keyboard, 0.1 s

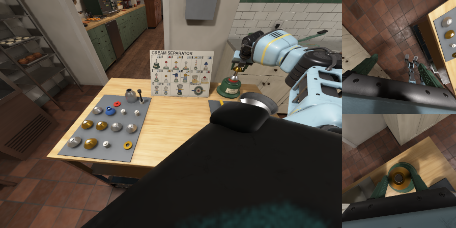R 438 353 720, 22 86 45, 91 -2 -41, 59. L -569 220 -39, 0 100 0, 77 0 64, 110. Base. Head -40 48. Camera 1381, 0 74 67, 100 0 0

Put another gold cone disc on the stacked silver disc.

R> a1 f13 x6
